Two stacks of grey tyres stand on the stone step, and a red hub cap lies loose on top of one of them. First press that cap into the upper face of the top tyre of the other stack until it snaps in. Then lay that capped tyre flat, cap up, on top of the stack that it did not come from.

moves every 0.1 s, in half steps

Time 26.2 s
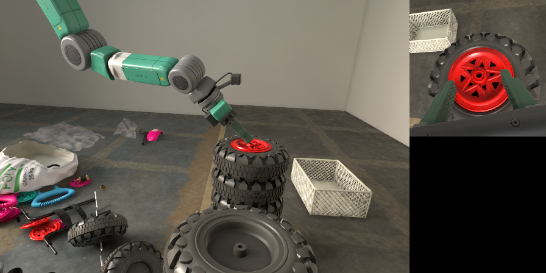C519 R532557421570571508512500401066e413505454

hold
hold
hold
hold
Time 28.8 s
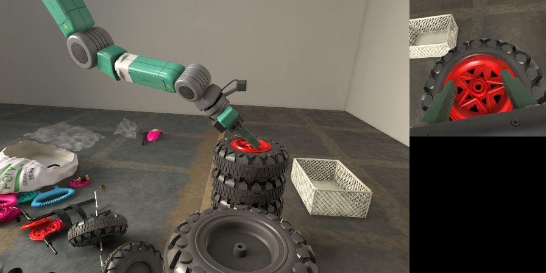C519 R538561421573568508511500401066e418503454

R483520499
R477516498
R472512497
R464506497
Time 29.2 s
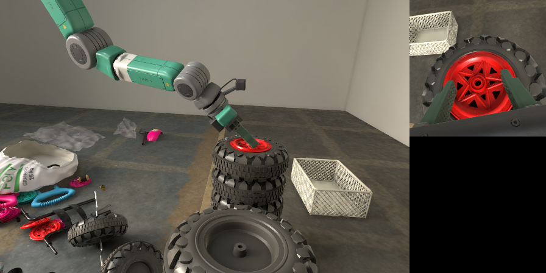C519 R536560421572569508511500401066e416503454

R464498497
R462480497
R455464494
R452466493
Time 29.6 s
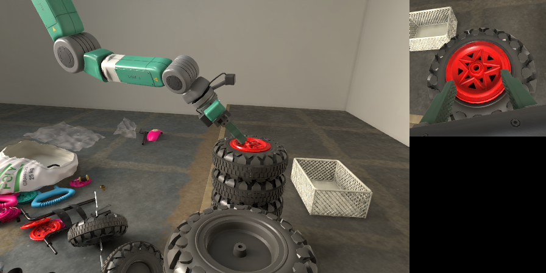C519 R527556420570571508511500401066e408507452

R459476496
R476488497
hold
R501498502
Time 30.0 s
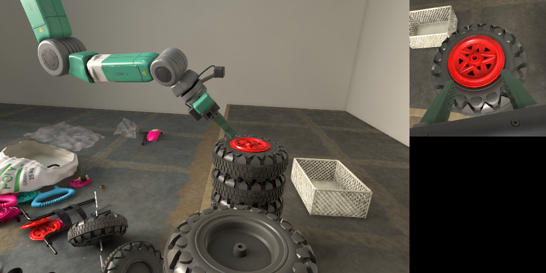C519 R522553419570571508511500401066e400509448

hold
hold
R521506503
R545510506
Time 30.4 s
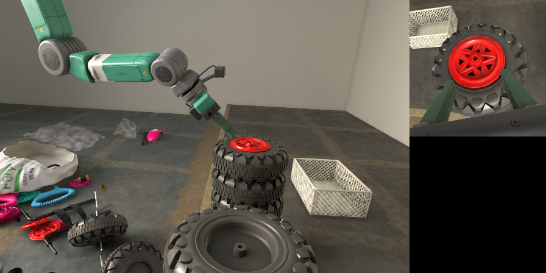C519 R523554420570571508511500401066e402508449

R578512513
R594516514
R601516514
R595518513
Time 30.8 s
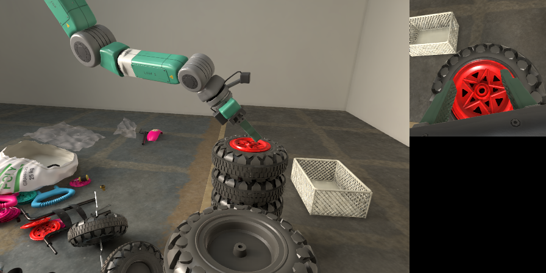C519 R541557423570571508512500401066e423500455

R566522509
R532526505
R500526500
R487520499
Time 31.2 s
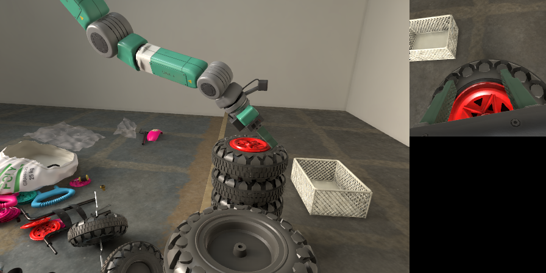C519 R550561424570571508511500401066e433493453

R482512498
R474508498
R470496498
R474484498
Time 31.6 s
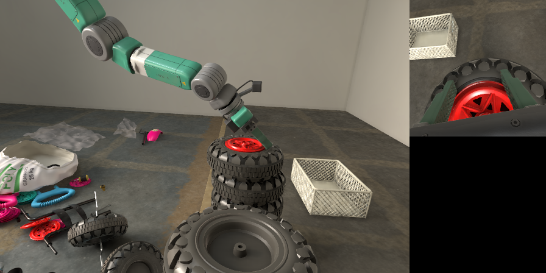C519 R546561423570571508511500401066e429496454

R462472494
R440468492
R411474489
R403480488
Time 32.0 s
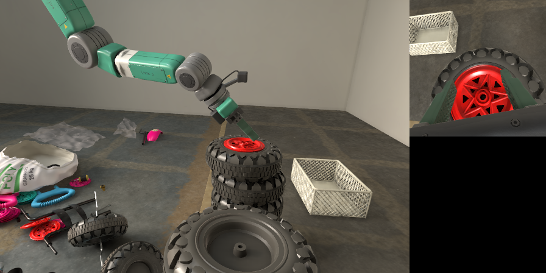C519 R534555422570571508511500401066e415503455

R420486488
R446490491
R473494496
hold
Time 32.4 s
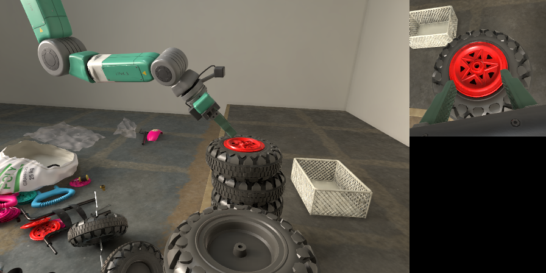C519 R521553420570571508511500401066e400509448

hold
R500500500
hold
R489504498499498498514
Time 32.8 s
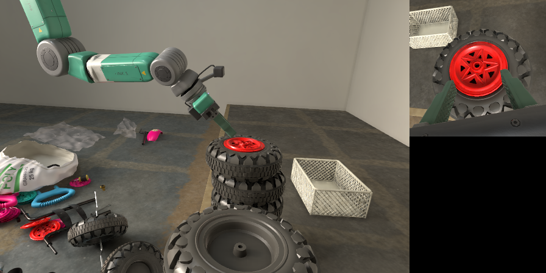C519 R521553420570571508511500401066e400509448

R474512498497496495500
R452524493493494493500
R431534491491492489500
R428534490491490489500
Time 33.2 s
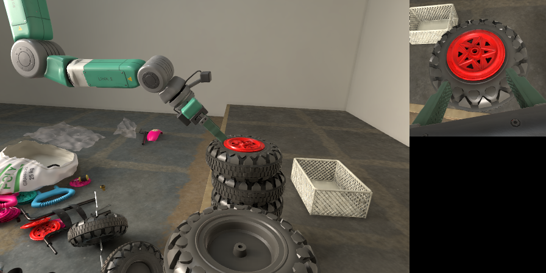C519 R513557420573568507515495401080e385511434

R442528493494490492500e427488412
R468516499483482489500e453486437
R489504502462466482500e471484442
R499498498438450476500e484480436
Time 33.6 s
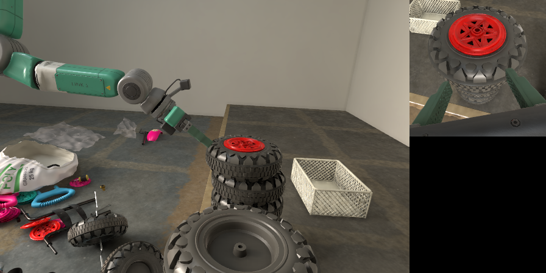C519 R504561419578562508528478407080e374508419

R502498499423440474500
R503496498413438474500e501472425
R503494501409438472500
R503494501415446473500
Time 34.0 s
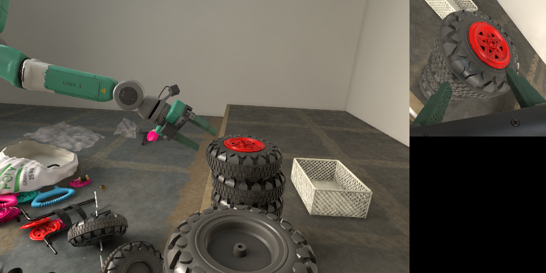C519 R505560418585552509551426456080e373503404

R501496502426456475500
R501508504447470478500
R500530500472484483500
R504548499489494488500
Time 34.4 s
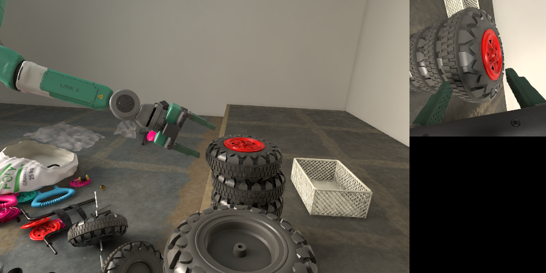C519 R505563418590542510542409501080e374502404

R518552502495496489500
R528542506497498492500
R529528504
R526516502
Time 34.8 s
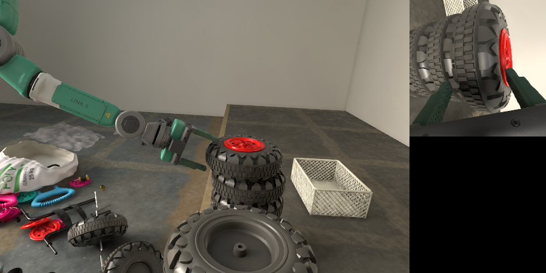C519 R510571419592537511537407505080e381505409

R520508501
R513504501
R506502501
hold
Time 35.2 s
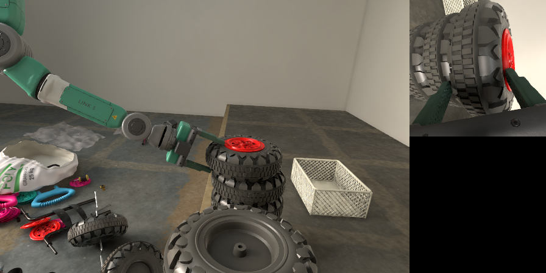C519 R513573420592537511537407504080e385505410

hold
R500500500500500500488
hold
hold
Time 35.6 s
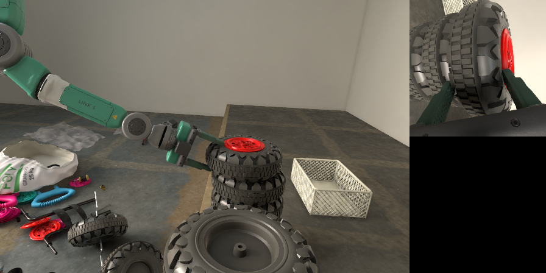C519 R513572420592537511537407504073e385505410

R500502500
R500502500500500500495
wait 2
R501482497500502500490
R499462491
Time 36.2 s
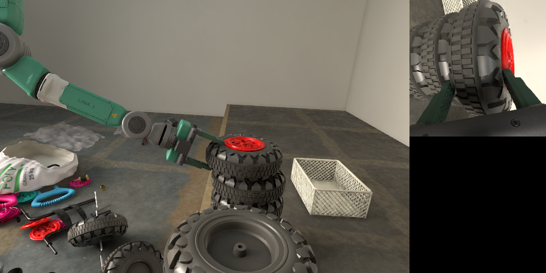C519 R513570419592538510538407504072e384505410

R494444466500506500500
R488436436499510498500
R485434416501514497500
R484438412501514497500
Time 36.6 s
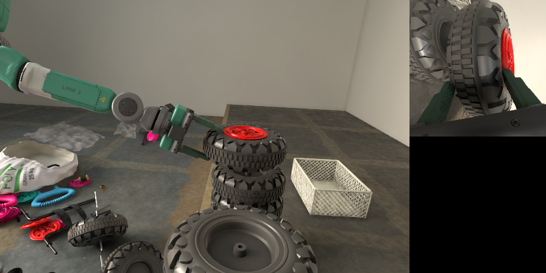C519 R510558406592539503539408501072e377503403

R486442406501516497500
R485450402499518496500e473484474
R483462398499518496500e478486478
R482474397499518498500e485488481
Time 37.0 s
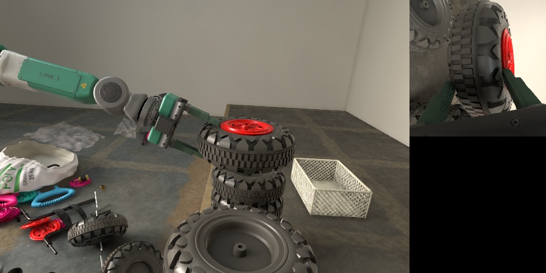C519 R506549385592538491537407496072e371499397

R481486392499520498500e490490485
R481494392499520498500e496492491
R480498391499520498500e500494493
R480500391499520498500e504496492
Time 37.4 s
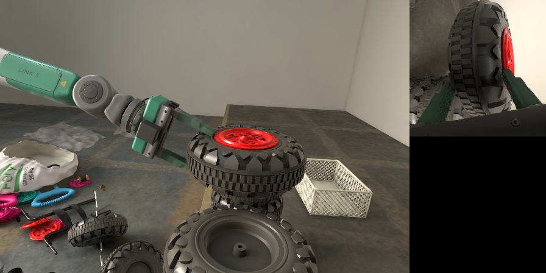C519 R502548363590538478537407491072e370496394

R479502389499520498500e508496490
R480500391501520497500e511494488
R481500395501518497500e516494487
R481504402499516498500
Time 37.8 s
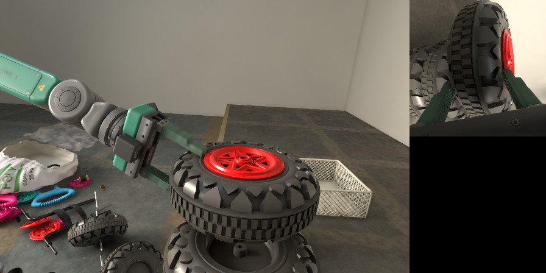C519 R498548340586537466534407486072e372495391

R487514430499512498500
R493524464500508500500
R498530489500504500500
R500526500
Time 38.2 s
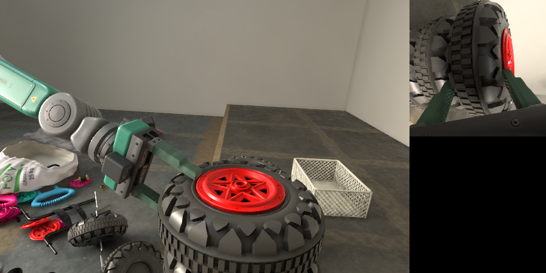C519 R496553333585537462534407484072e376495390

R500516500
hold
R500500500
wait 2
R500500500499500498510
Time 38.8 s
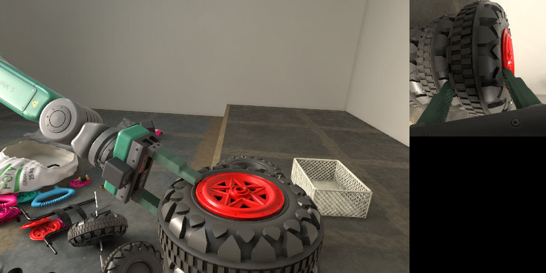C519 R497555333585537462534407485072e378495391

R500500500499500498506
hold
hold
R491496504
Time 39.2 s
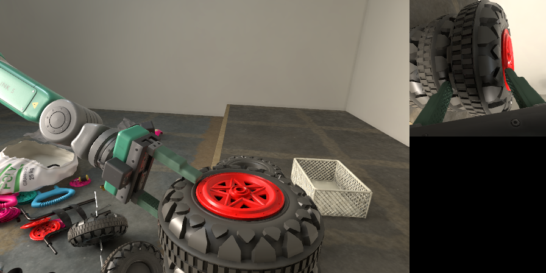C519 R496555333585537462533407485078e378496392

R475488509
R457476519502500506500
R443462523506500513500
R438452527510500522500
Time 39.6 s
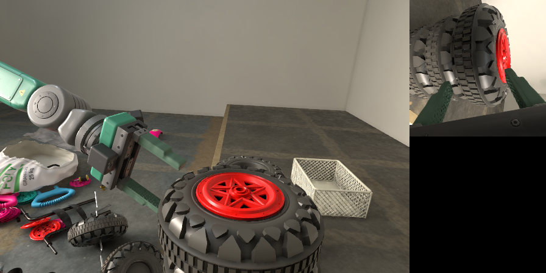C519 R489550336583541462537409483078e366494391

R438448527514500529500
R447454526514498529500
R460464519511498524500e464430442
R476476514508498516500
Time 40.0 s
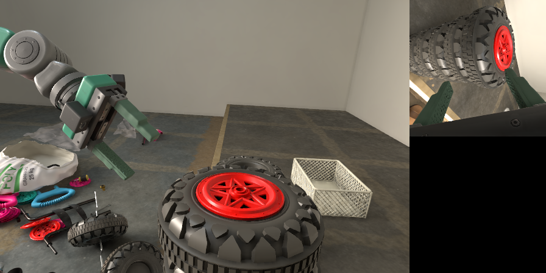C519 R477540341574558466553419476078e354481381

hold
hold
hold
hold
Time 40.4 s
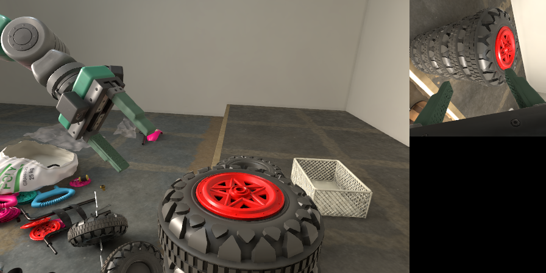C519 R476539342572561468556421475078e353478378

R499500498
hold
hold
hold
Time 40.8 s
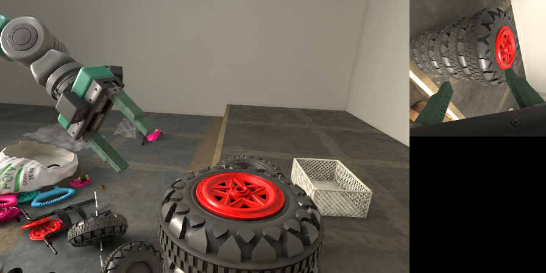C519 R476539342572561468556421475078e353478378

hold
hold
hold
hold
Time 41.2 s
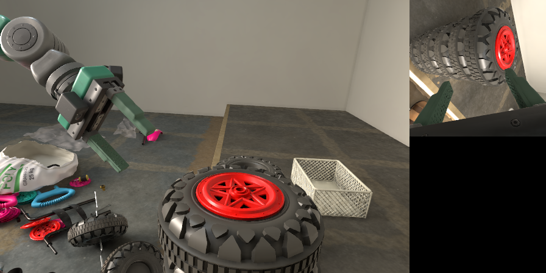C519 R476539342572561468556421475078e353478378

done
